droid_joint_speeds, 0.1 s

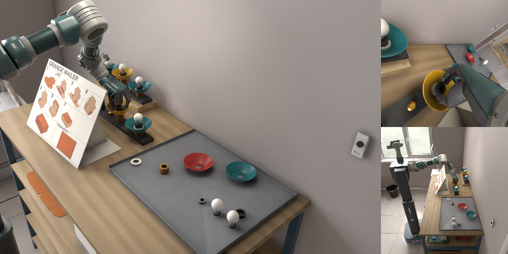R joints 40 115 -86 93 -97 75 -38, 94 -678 100, 0 1 -100, -92 -39 0, 34, tips 15 22 125, 24 71 125, 6 71 125, -10 40 66, -21 39 60. Torso joints 789. Base. Camera -927 173 787, 51 -68 -52, -79 -62 3

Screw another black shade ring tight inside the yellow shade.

[0.00, 0.00, 0.00, 0.00, 0.00, 0.00, 0.00, 0.73, 0.000, -0.025, 0.000, 0.000, 0.000, 0.000, 0.000, 0.000, 0.000, 0.000, 0.000, 0.000, 0.000, 0.000, 0.000, 0.000, 0.000, 0.000, 0.00]
